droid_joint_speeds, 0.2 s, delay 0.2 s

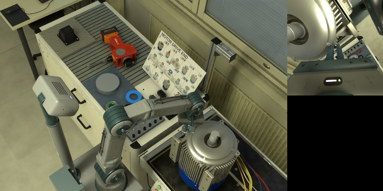R joints 4 4 -11 104 1 73 113, 454 -102 351, 0 0 -100, -79 62 0, 9. Torso joints 597. Base. Camera -273 -620 1798, 38 45 -81, 78 -63 2

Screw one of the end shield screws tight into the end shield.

[-0.01, 0.00, -0.02, 0.00, 0.01, 0.00, 0.64, 1.00, 0.000, 0.000, 0.000, 0.00]
